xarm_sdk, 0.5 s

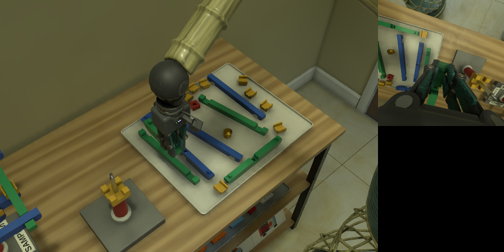R 686 45 264, 0 0 -100, 51 86 0, 19. Base. Camera 420 650 1147, 22 -59 -78, -94 -34 0
arm.set_servo_cartesian([685.5, 45.2, 263.9, -179.8, 0.0, 149.4])
arm.set_gripper_position(146)
base.move(0.0, 0.0, 0.0)

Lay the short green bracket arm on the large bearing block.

arm.set_servo_cartesian([737.4, 144.3, 302.3, -180.1, 0.3, 148.9])
arm.set_gripper_position(79)
base.move(0.1, 0.0, 0.0)
